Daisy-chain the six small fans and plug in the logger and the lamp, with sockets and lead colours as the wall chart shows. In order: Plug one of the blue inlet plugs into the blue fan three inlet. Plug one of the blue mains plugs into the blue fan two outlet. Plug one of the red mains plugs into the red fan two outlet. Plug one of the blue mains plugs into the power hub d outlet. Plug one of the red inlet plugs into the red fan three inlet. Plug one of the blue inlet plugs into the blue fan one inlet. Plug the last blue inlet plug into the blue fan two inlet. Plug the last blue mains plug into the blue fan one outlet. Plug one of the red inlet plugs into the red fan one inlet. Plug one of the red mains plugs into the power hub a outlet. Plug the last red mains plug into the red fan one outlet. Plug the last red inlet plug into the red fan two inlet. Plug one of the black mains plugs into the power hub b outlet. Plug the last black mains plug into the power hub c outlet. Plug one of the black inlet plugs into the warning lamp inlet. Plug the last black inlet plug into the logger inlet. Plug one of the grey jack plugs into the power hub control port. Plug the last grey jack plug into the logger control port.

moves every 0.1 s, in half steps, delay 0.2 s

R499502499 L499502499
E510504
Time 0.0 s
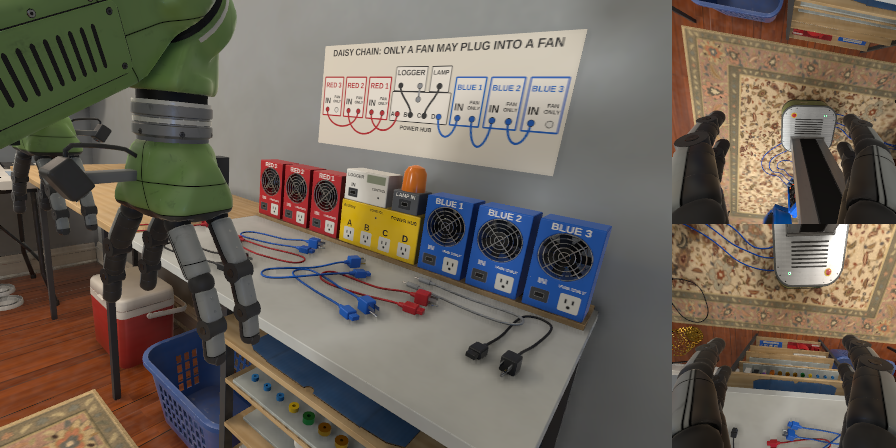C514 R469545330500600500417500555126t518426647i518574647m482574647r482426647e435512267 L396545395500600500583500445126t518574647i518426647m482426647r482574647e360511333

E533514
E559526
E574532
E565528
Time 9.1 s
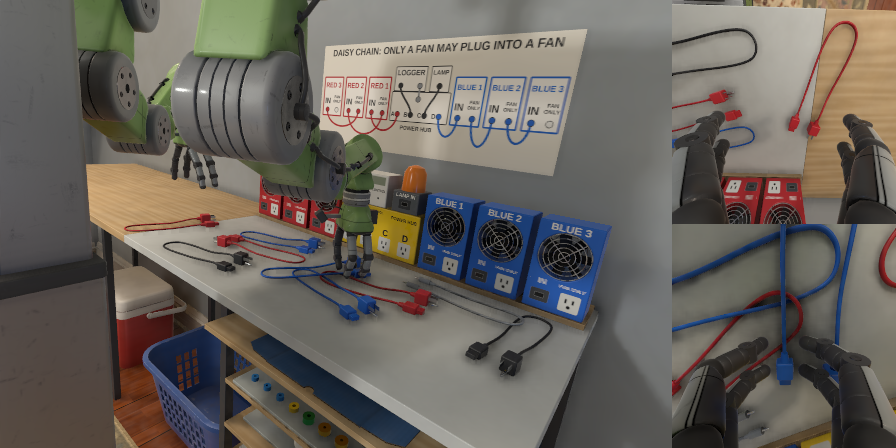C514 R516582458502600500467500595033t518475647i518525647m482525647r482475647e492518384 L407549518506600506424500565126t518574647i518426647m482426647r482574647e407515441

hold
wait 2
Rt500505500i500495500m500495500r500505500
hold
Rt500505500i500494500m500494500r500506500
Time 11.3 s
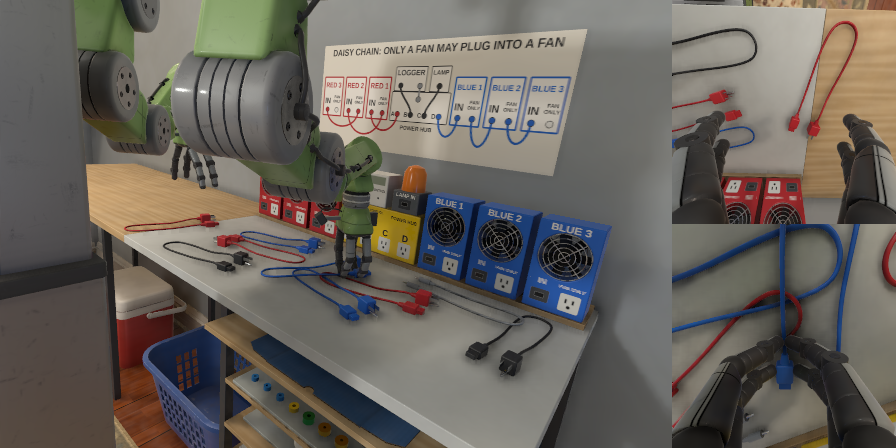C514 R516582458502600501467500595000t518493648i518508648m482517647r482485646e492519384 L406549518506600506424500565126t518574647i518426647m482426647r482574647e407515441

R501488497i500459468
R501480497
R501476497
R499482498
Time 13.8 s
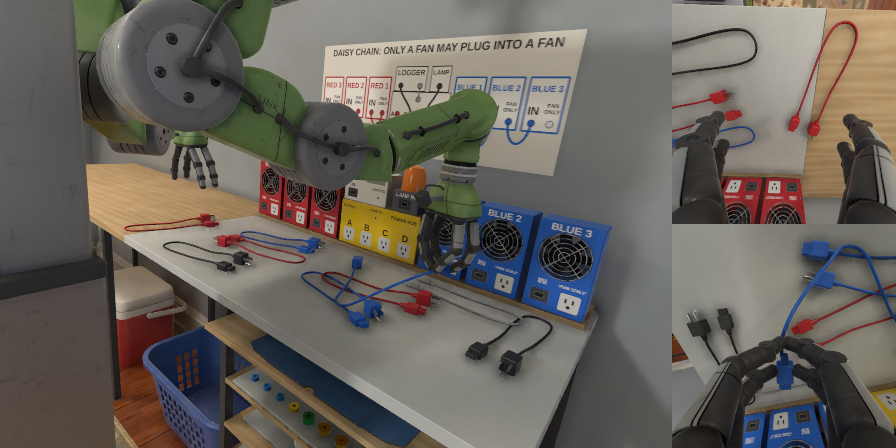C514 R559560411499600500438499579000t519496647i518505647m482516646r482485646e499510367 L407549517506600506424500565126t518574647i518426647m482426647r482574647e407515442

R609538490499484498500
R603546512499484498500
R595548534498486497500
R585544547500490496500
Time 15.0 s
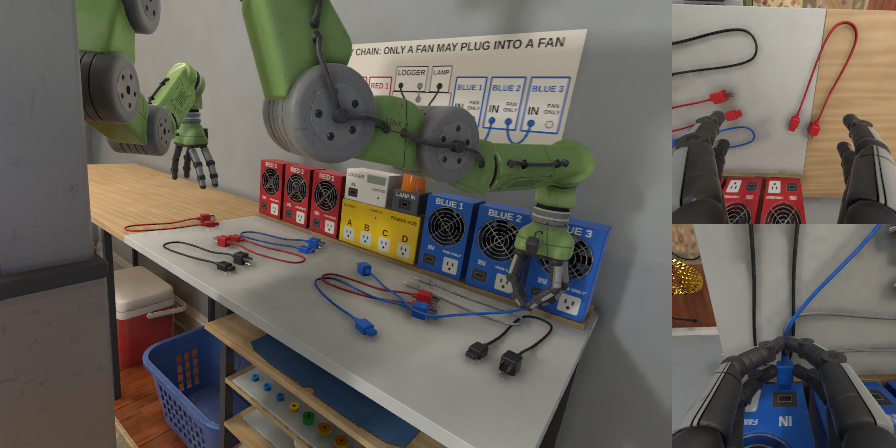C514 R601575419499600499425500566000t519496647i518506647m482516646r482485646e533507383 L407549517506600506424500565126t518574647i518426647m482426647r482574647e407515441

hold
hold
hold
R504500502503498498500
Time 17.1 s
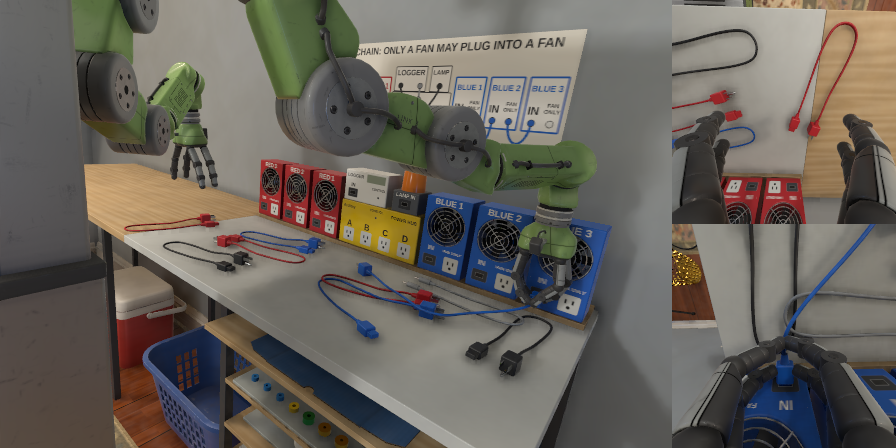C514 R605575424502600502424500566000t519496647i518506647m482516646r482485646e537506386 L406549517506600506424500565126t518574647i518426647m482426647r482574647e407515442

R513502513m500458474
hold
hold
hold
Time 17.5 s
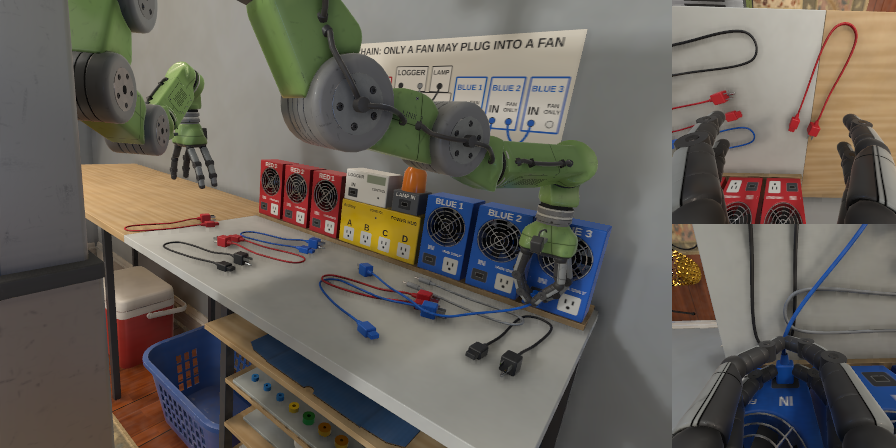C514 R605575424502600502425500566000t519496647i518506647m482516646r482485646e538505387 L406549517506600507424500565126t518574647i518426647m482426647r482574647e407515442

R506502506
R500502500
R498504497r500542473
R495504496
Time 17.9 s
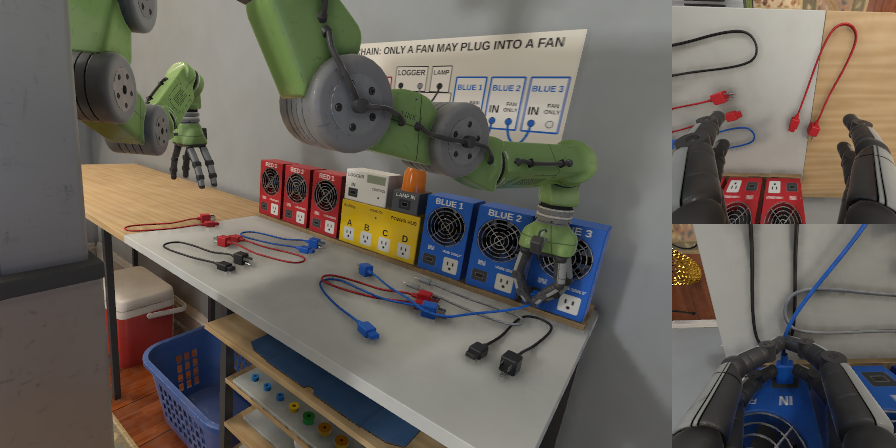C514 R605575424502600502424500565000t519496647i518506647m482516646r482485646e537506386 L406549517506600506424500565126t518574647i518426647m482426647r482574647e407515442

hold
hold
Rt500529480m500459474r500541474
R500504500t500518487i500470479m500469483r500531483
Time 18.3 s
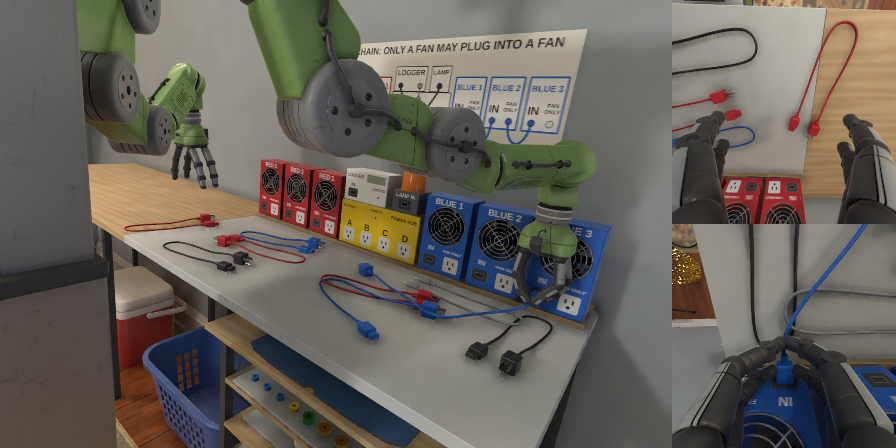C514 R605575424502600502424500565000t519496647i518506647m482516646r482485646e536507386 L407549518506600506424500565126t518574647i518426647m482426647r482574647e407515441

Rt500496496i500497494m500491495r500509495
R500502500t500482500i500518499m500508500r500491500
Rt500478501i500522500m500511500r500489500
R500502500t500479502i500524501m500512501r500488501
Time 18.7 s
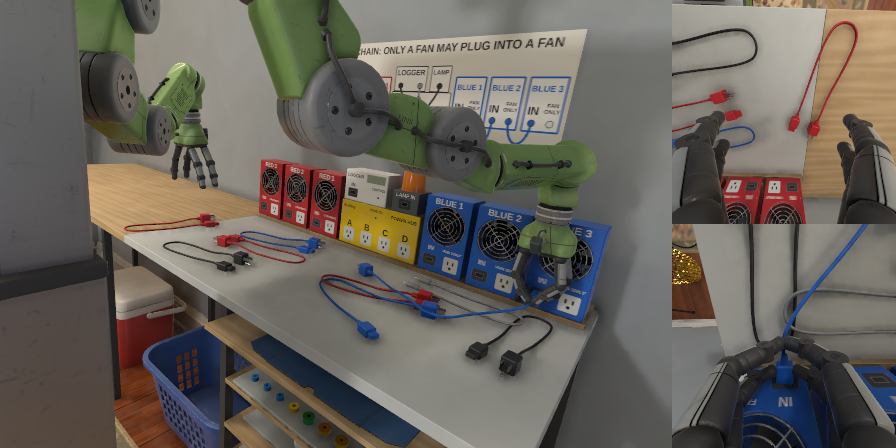C514 R605575424502600502424500565001t519491644i518508645m482517646r482483646e536507386 L407549517506600506424500565126t518574647i518426647m482426647r482574647e407515441

Rt500491501i500511501m500507501r500493501
Rt500499500i500502500m500502500r500498500
Rm500499500r500501500
R499498498i500498500
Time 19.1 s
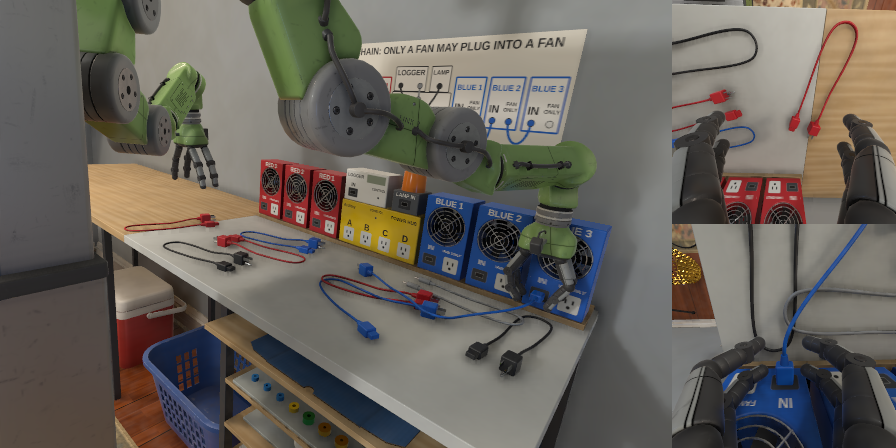C514 R605575424502600502424500565038t519473647i518528646m482527646r482473647e536507386 L407549517506600506424500565126t518574647i518426647m482426647r482574647e407515441

R496490493
R488478488
R469460488500498500500
R449448496500494500500e461504489
R423456516502480499500
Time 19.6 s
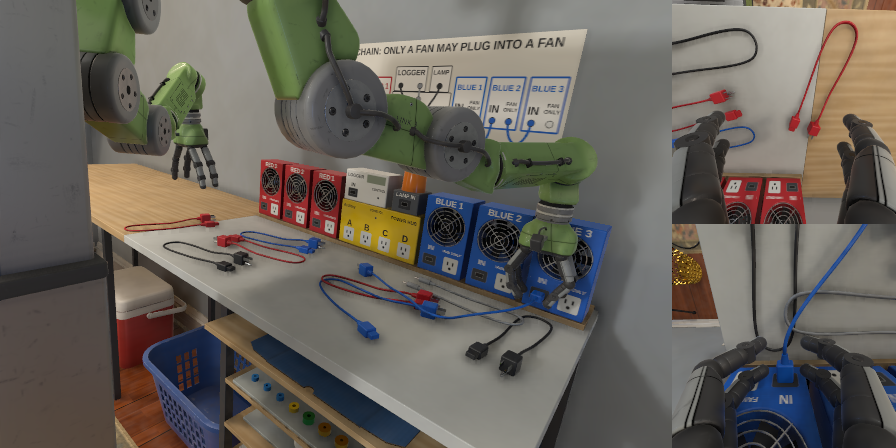C514 R604572423502600502424500565036t519474646i518526646m482526646r482474647e533507384 L407549517506600506424500565126t518574647i518426647m482426647r482574647e407515441

R401472534502466499500
R392490546504456500500
R391498552504450500500
R392504553504444500500
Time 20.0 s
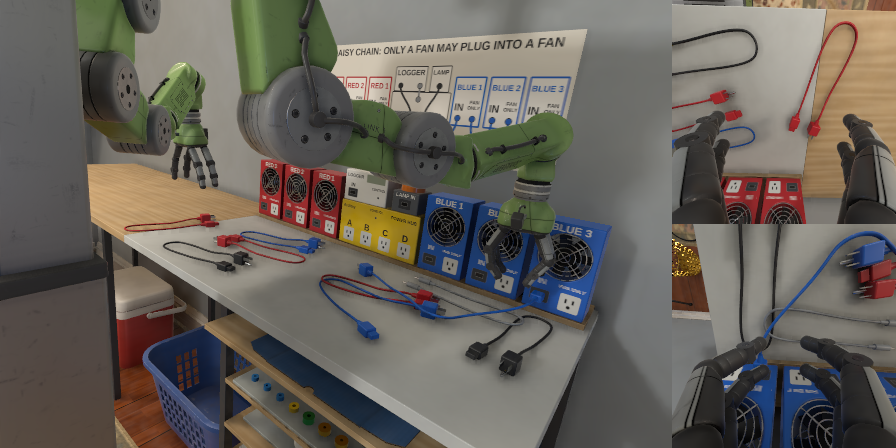C514 R588563427504600504414501552036t519474646i518526646m482526646r482474647e519511382 L407549517506600506424500565126t518574647i518426647m482426647r482574647e407515441

R395502554505442501500
R395502554507440500500
R394502557508440502500
R394504557507440503500
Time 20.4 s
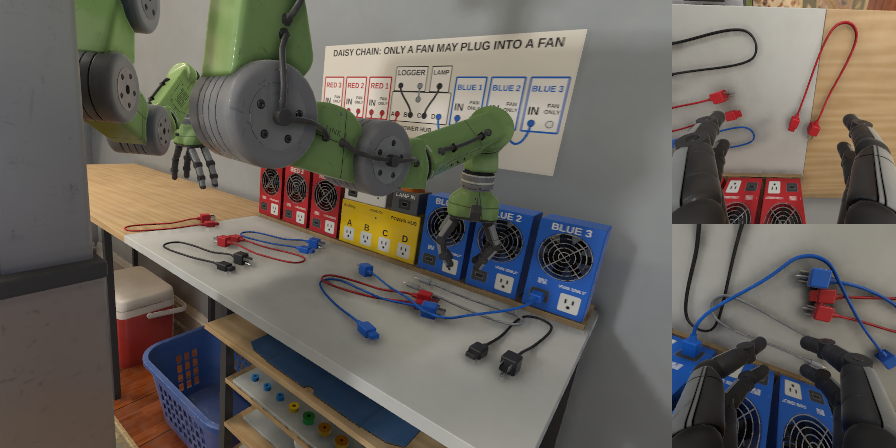C514 R566563438502600509401501516036t519474646i518526646m482526646r482474647e507514380 L407549518506600506424500565126t518574647i518426647m482426647r482574647e407515441

R397504558507442503500
R395508559507448503500
R400514555507454503500e476498510
R419530544505464504500e482500509
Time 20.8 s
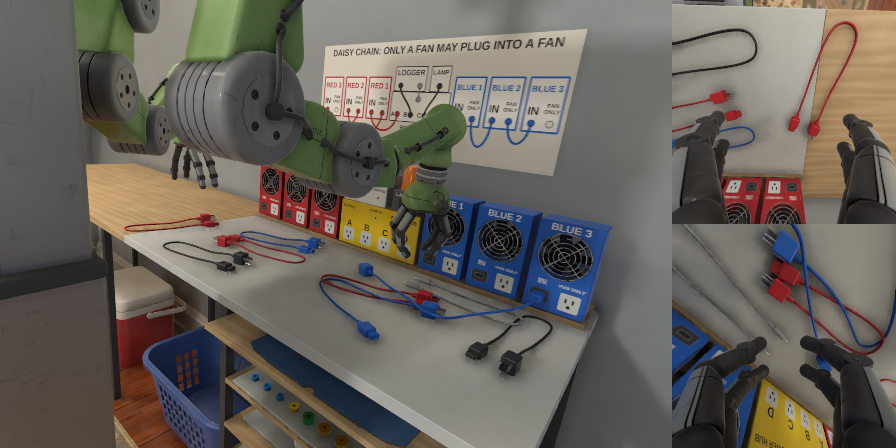C514 R544563450497599513403500474036t519474646i518526646m482526646r482474647e500515381 L407549518506600506424500565126t518574647i518426647m482426647r482574647e407515441

R443546530504474502500
R472546515504486502500
R491532505
R499518498
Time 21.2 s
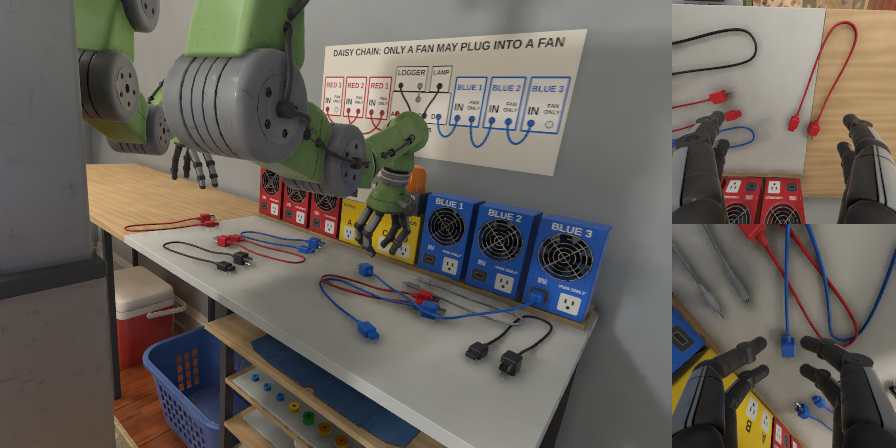C514 R529570459492599514412500452036t519474646i518526646m482526646r482474647e497517382 L406549518506600506424500565126t518574647i518426647m482426647r482574647e407515441

R500512496
hold
R501502497500500500500
hold
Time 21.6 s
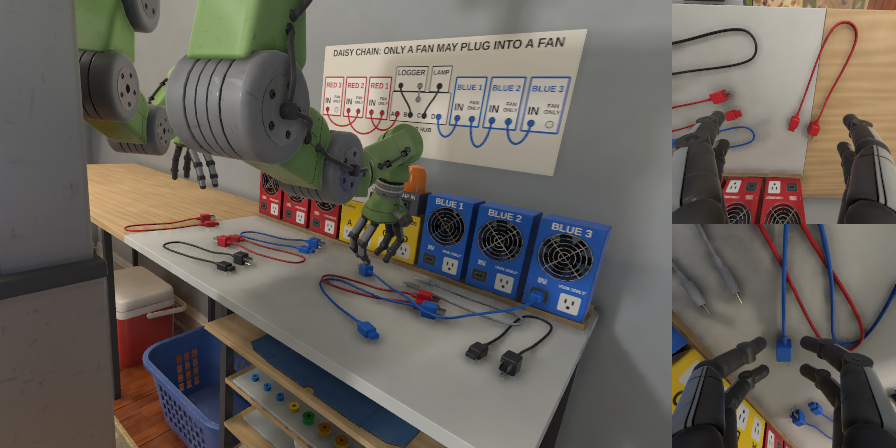C514 R528573459491598515413500451036t519474646i518526646m482526646r482474647e497518382 L407549518506600506424500565126t518574647i518426647m482426647r482574647e407515441

hold
R501510497
R501520497500502500500
R501534495
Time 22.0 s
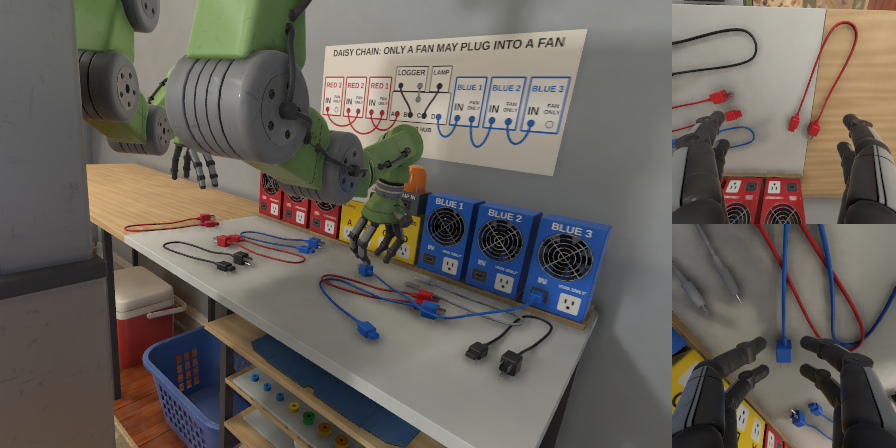C514 R529574459491598515413500451036t519474646i518526646m482526646r482474647e497518382 L407549518506600506424500565126t518574647i518426647m482426647r482574647e407515441

R501542495501502497500
R500536496
R499526498
R500514500
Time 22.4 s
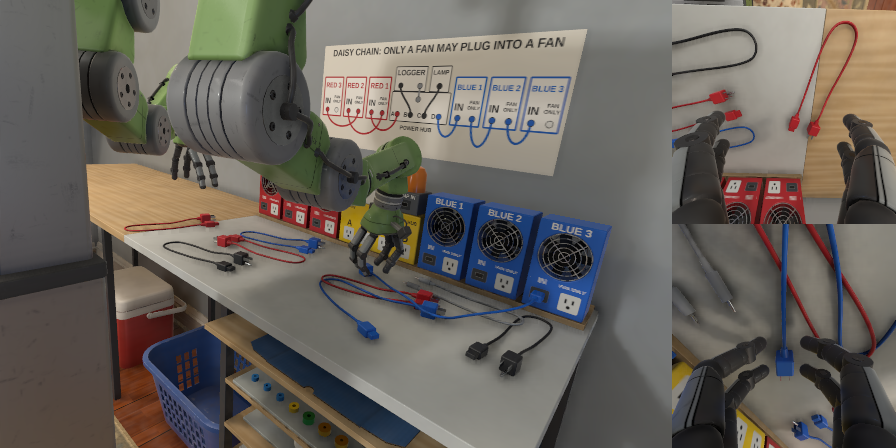C514 R529581459492599515412500453036t519474646i518526646m482526646r482474647e496521382 L407549518506600506424500565126t518574647i518426647m482426647r482574647e407515441

R499508498
hold
R501502497
hold
hold
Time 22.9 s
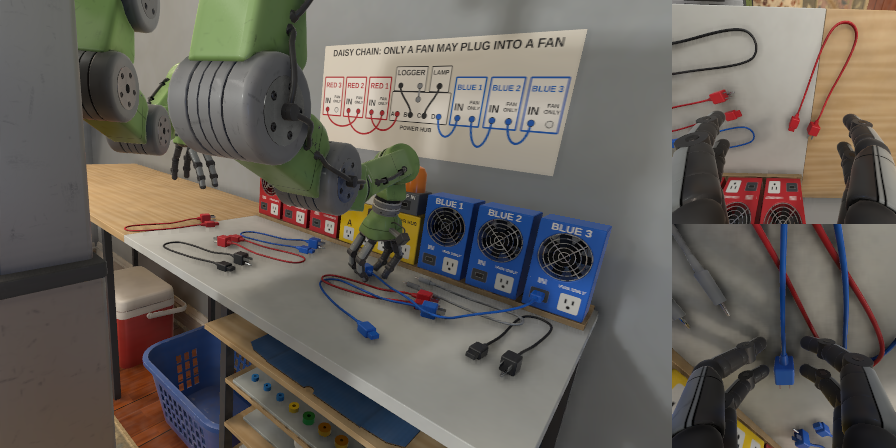C514 R529583459492599515412501453036t519474646i518526646m482526646r482474647e496521381 L407549518506600506424500565126t518574647i518426647m482426647r482574647e407515441

hold
Rt500505500i500495500m500495500r500505500
hold
Rr500505500
Rt500505500i500495500m500495500r500505500
Ri500495500m500496500r500505500
Rt500504500m500496500r500505500
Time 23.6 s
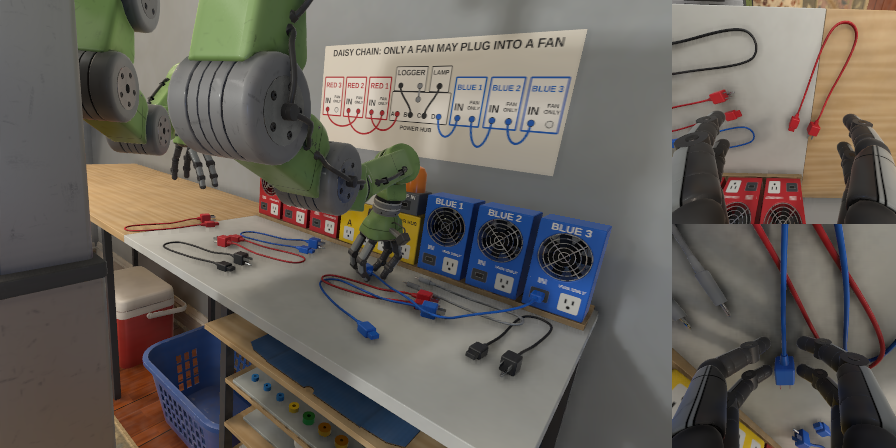C514 R529583459492599515412501453027t519479646i518522646m482522646r482479647e496521381 L407549518506600506424500565126t518574647i518426647m482426647r482574647e407515441

Rt500504500i500495500m500495500r500505500
Rt500504500i500495500m500501500r500500499
Rt500504500m500500499r500500499
Rt500504500i500495500m500500499
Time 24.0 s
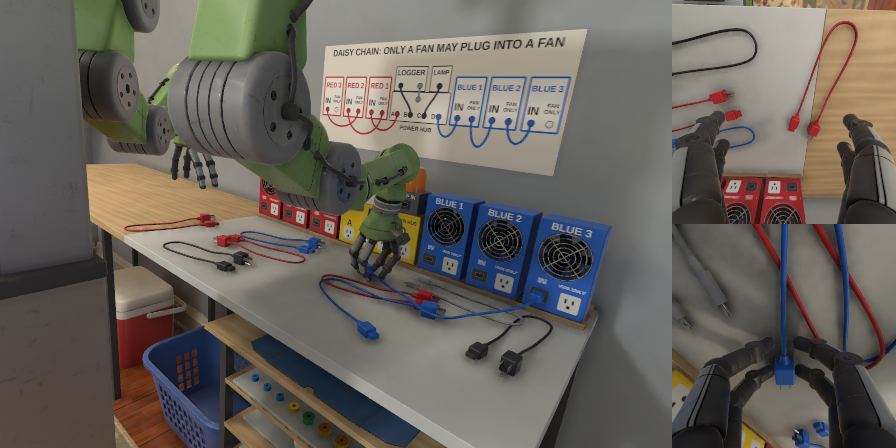C514 R529583459492599515412501453016t519484646i518516646m482519647r482482647e496521381 L407549518506600506424500565126t518574647i518426647m482426647r482574647e407515441

Rt500504500i500495500
Rt500504500i500495500m500501500
Rt500504500i500495500r500500501
Rt500504500i500495500r500500501
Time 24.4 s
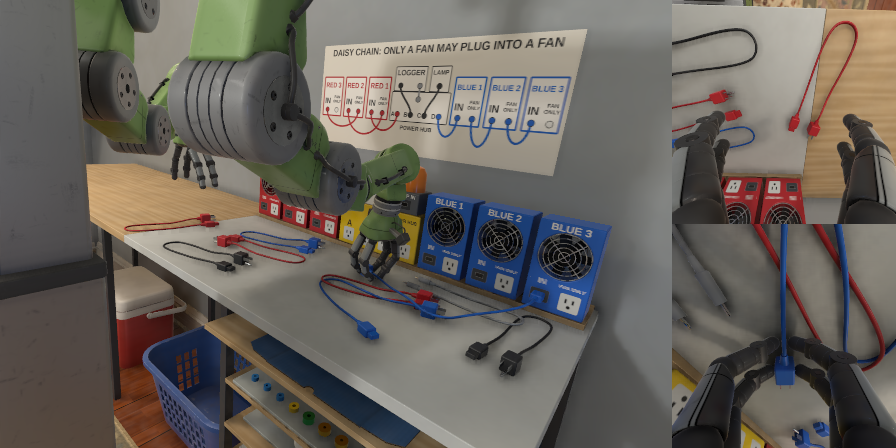C514 R529583459492599515412501453006t519489646i518511647m482520646r482481646e496521381 L407549518506600506424500565126t518574647i518426647m482426647r482574647e407515441

Rt500504500i500495500r500499500
Rt500505500i500494500r500500499
Rt500506499i500493499
Rt500507499i500492499
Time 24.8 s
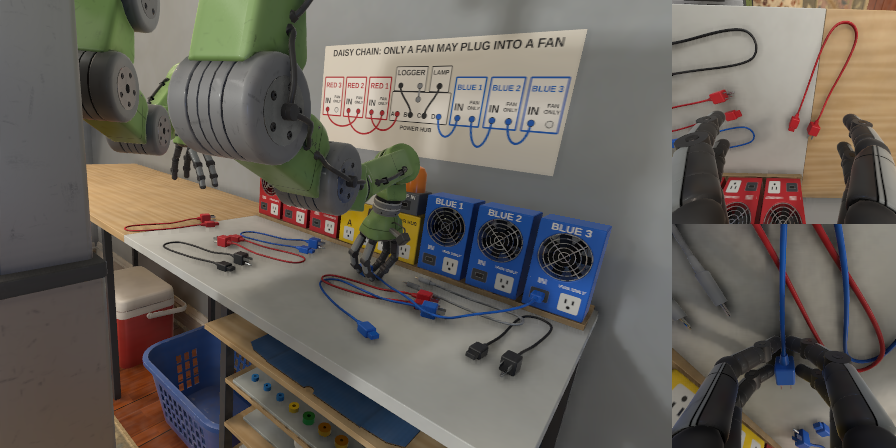C514 R529583459492599515412501453000t519492647i518508648m482521646r482481647e496521381 L407549518506600506424500565126t518574647i518426647m482426647r482574647e407515441

Rt500513494i500482491m500485495r500515495
Rt500520489i500472483m500475490r500526489
R499498498t500523486i500467479m500471487r500529486
R499486498t500523487i500466478m500470486r500530486
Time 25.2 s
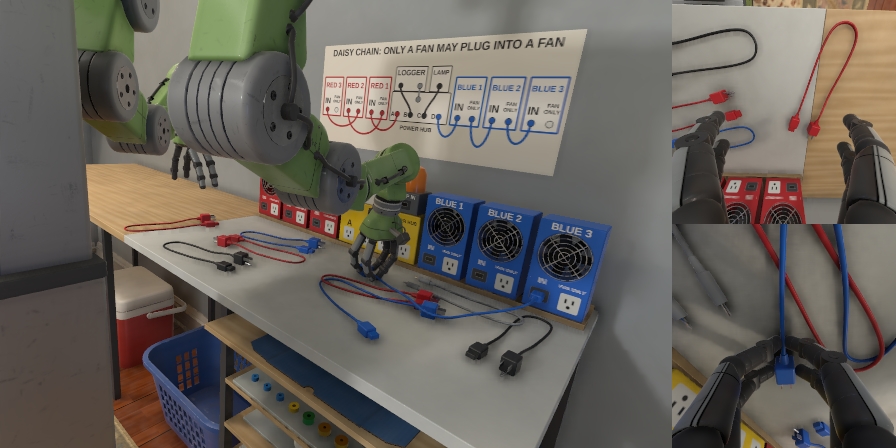C514 R529582459492599515412501453000t519493648i518507648m482519646r482483646e496521381 L406549518506600506424500565126t518574647i518426647m482426647r482574647e407515441

R501468497500502500500t500516491i500474485m500478491r500522491
R501450497501506502500t500514493i500476487m500481493r500519493
R509432488501516502500
R524418474500526500500t500516492i500474486m500478492r500522491
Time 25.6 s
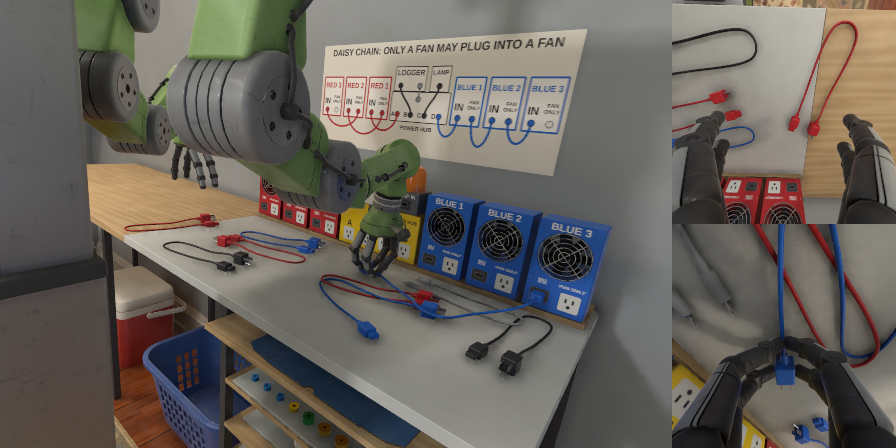C514 R529578459493599515411501454000t519495646i518506648m482518646r482484646e496520381 L407549518506600506424500565126t518574647i518426647m482426647r482574647e407515441

R541420456500536500500t500519490i500470482m500474489r500526488
R560436441500542500500t500522488i500466479m500470486r500530485
R574456429498546501500t500524485i500463475m500467482r500534482
R582474427498550501500t500527483i500460471m500463479r500537479
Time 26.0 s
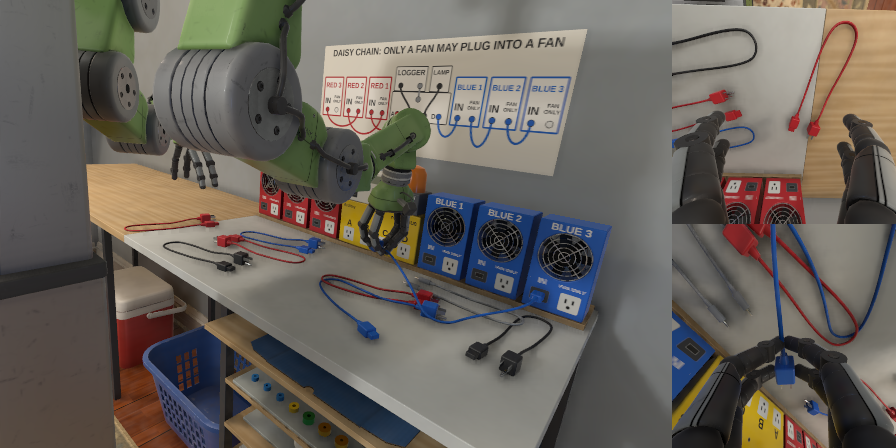C514 R535562453496598518404501472000t519495646i518506648m482518646r482484646e497516377 L406549518506600506424500565126t518574647i518426647m482426647r482574647e407515441

R586488429500554500500t500529481i500457467m500460476r500540476
R587500431500554500500r500540475e517494485
R589508435500554500500
R591516438499552498500
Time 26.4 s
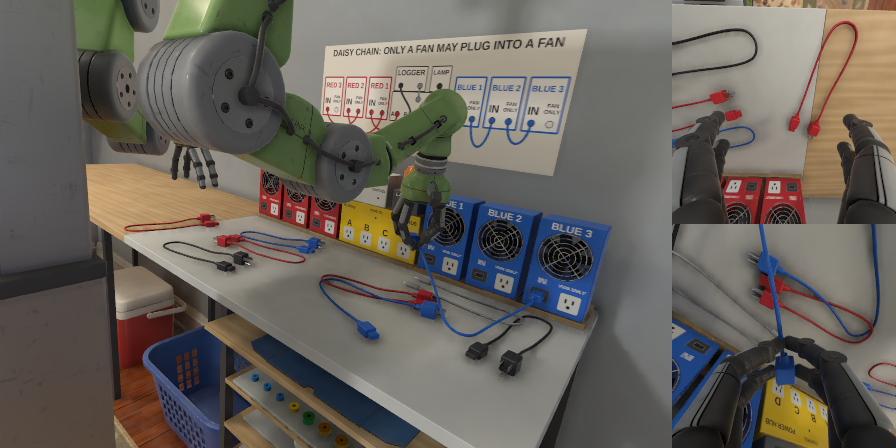C514 R552557439502598519400500508000t519496646i518506648m482518646r482484646e499515373 L407549517506600506424500565126t518574647i518426647m482426647r482574647e407515441

R589528442499552498500
R587538447499548498500
R579556464499544498500
R563576488499538498500
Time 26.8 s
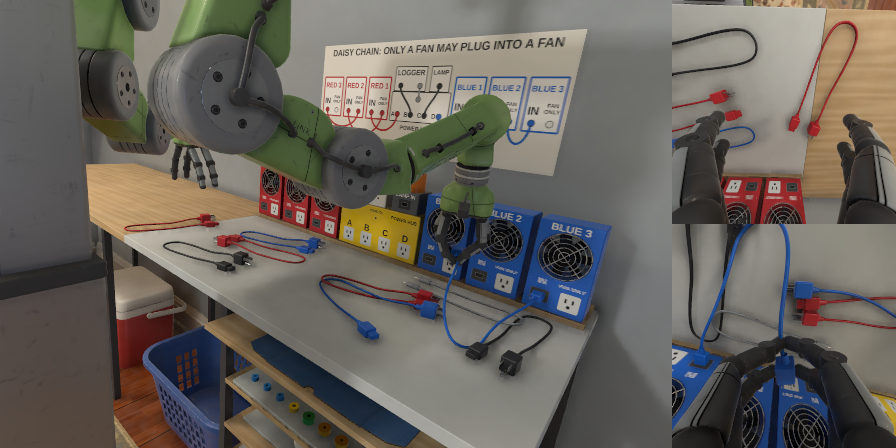C514 R570561427508598517410500543000t519496646i518506648m482518646r482484646e505517372 L407549518506600506424500565126t518574647i518426647m482426647r482574647e407515441

R547574512501530497500
R535552528501518497500
R529526532501508497500
R520512525
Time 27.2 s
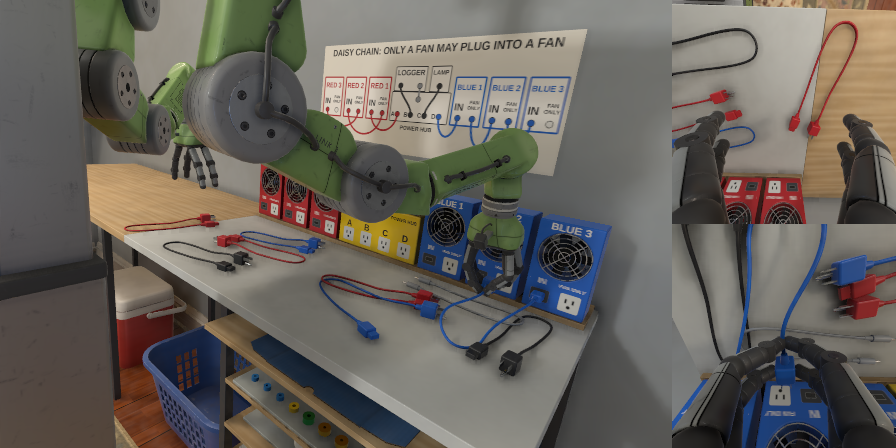C514 R583574425512598514423500564000t519496646i518506648m482518646r482484646e512521376 L407549517506600506424500565126t518574647i518426647m482426647r482574647e407515441

R512506516
R507502508502500499500
Rt500523486i500463475m500467483r500533482
Rt500517491i500471483m500476489r500524489
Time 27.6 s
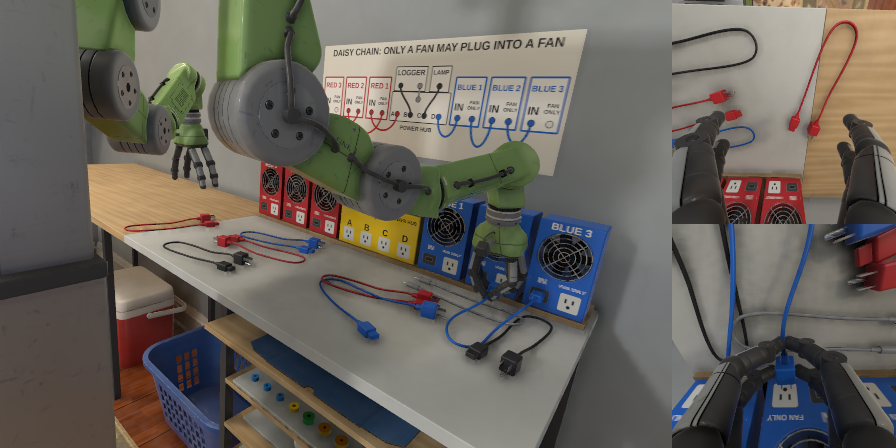C514 R587576430512598513424501565000t519496646i518506648m482518646r482484646e515520379 L407549518506600506424500565126t518574647i518426647m482426647r482574647e407515441

Rt500514493i500476487m500481492r500519492
hold
hold
R501500502502504499500
R503498505502506499500
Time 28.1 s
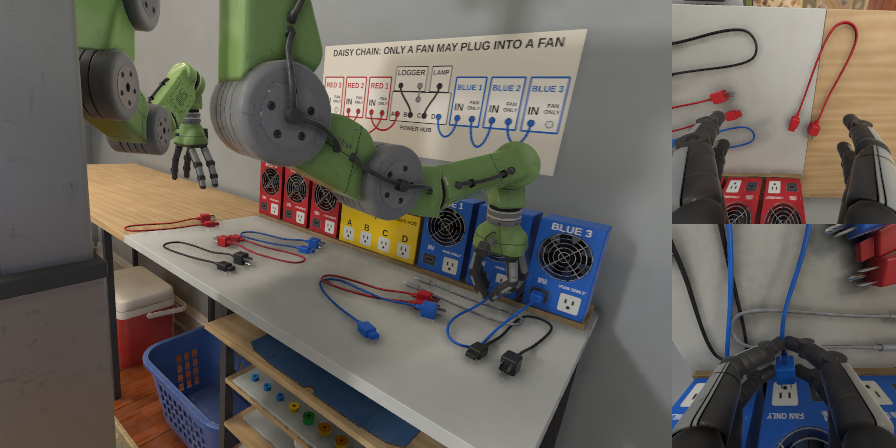C514 R587576430512598514424500565000t519496646i518506648m482518646r482484646e515520379 L407549517506600506424500565126t518574647i518426647m482426647r482574647e407515441

R506498506502506499500
R505500504
R505500504
R503500505
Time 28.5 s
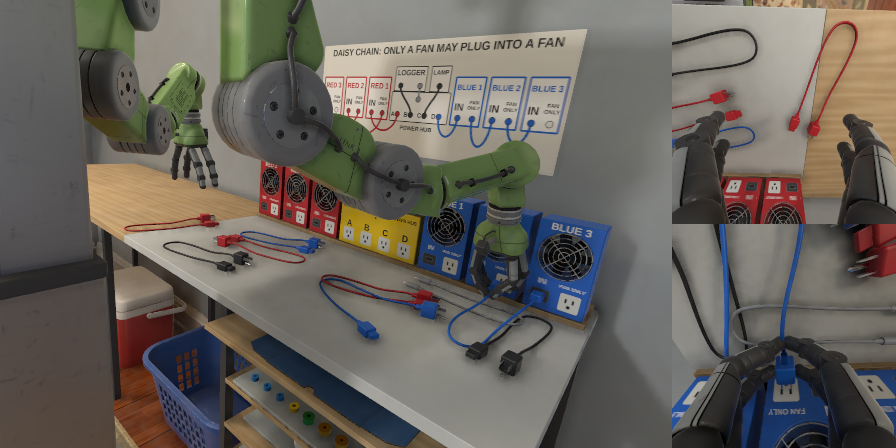C514 R588576432514598514427500568000t519495646i518506648m482518646r482484646e516520379 L407549517506600506424500565126t518574647i518426647m482426647r482574647e407515441

R504500507
R506502506
R507500508
R507502508t500516492i500474486m500478491r500522491
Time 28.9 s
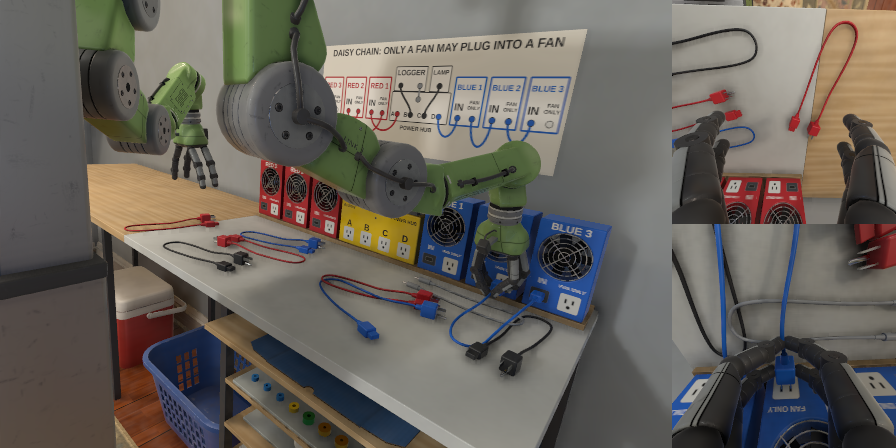C514 R589576433514598514427500568000t519495646i518506648m482518646r482484646e517519380 L407549517506600506424500565126t518574647i518426647m482426647r482574647e407515441

hold
hold
Rt500519490i500470482m500474488r500526488
Rt500521487i500466478m500470485r500530484
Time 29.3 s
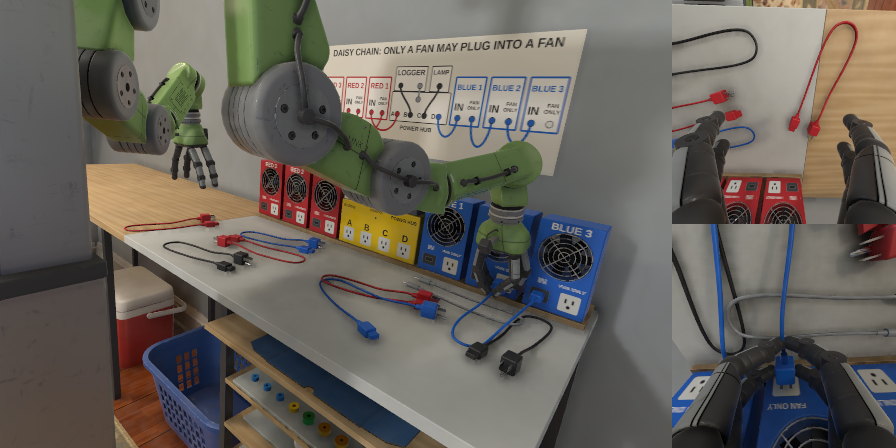C514 R590576434513598514427500568000t519496646i518506648m482518646r482484646e518519381 L407549517506600506424500565126t518574647i518426647m482426647r482574647e407515441

R501500502t500525484i500461473m500465481r500535480
R506500506t500528482i500458469m500462478r500538477
R511500510t500528481i500457467m500460476r500540475
R514500515
R514502515t500528481
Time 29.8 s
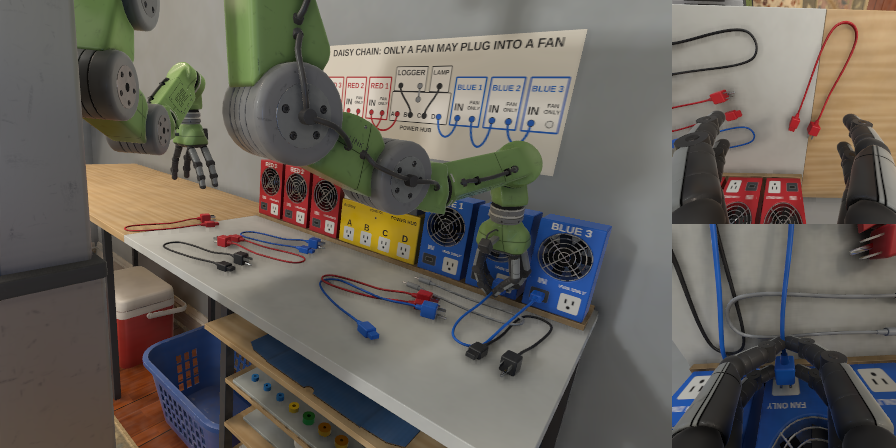C514 R591576435513598514427500568000t519496646i518506648m482517646r482484646e519518382 L407549517506600506424500565126t518574647i518426647m482426647r482574647e407515441

R515500517
R519500519
hold
hold
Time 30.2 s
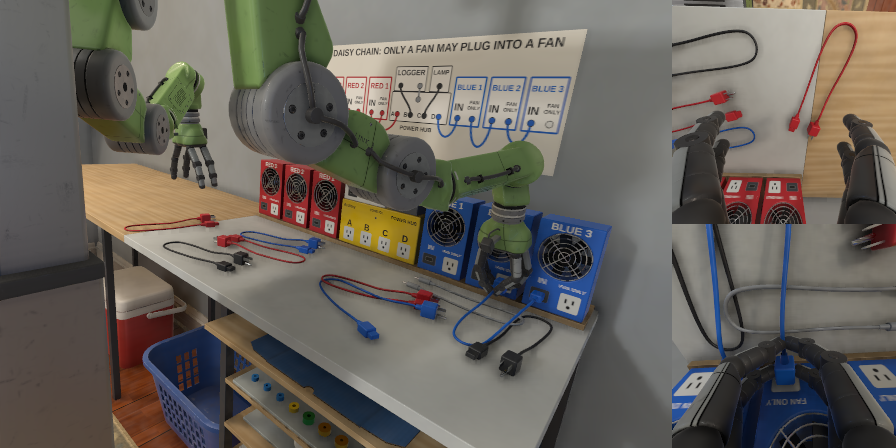C514 R592576436513598514427500568000t519496646i518506648m482517646r482484646e521517384 L406549517506600506424500565126t518574647i518426647m482426647r482574647e407515441

Rr500539476
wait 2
R506500506
R500500500
R498502497
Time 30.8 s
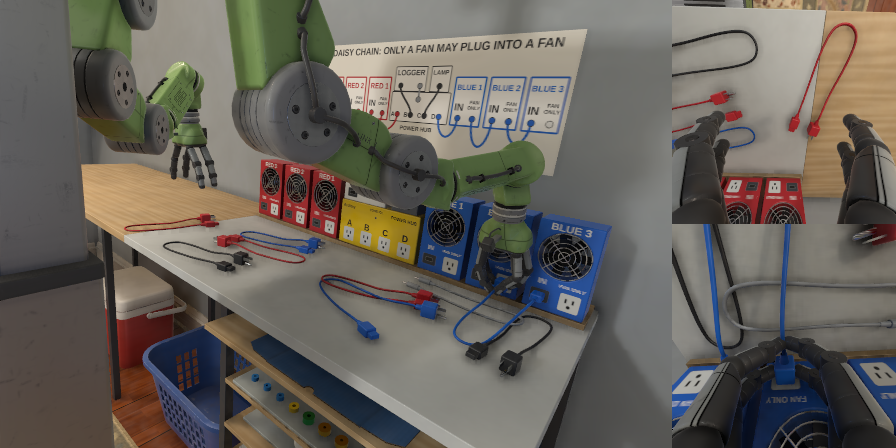C514 R592576436513598514427500568000t519496646i518506648m482517646r482484646e521517384 L406549517506600506424500565126t518574647i518426647m482426647r482574647e407515441

R495502496
hold
hold
R497502499m500461477 L508502490500502500500t500497500i500503500m500503500r500497500
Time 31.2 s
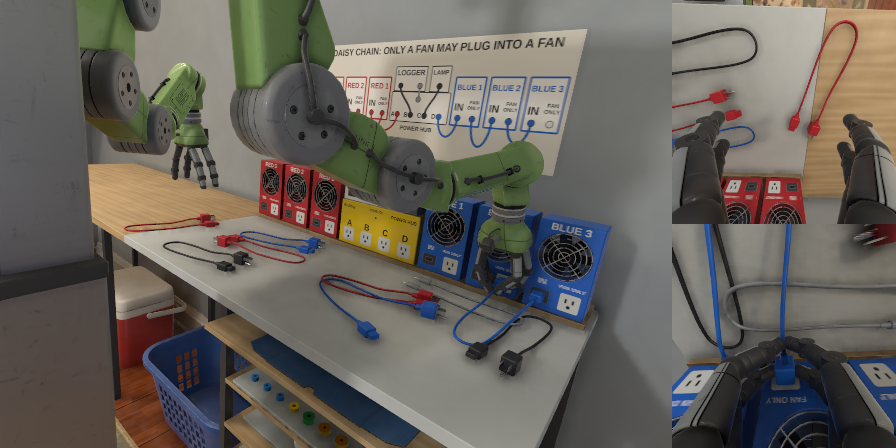C514 R592576436514598514427500568000t519496646i518506648m482517646r482484646e520518383 L407549518506600506424500565126t518574647i518426647m482426647r482574647e407515441

R500502500t500517489i500470479m500471485r500529485 L522504487500504500500t500492500i500509500m500509500r500491500
Rt500495497i500496494m500491496r500508496 L547508493502510499500t500488500i500512500m500512500r500488500
R500502500t500481501i500517499m500507501r500492501 L572510503502514499500t500489500i500511500m500511500r500489500
Rt500477502i500522500m500509501r500490501 L597512507502518499500t500492500i500511500m500511500r500489500
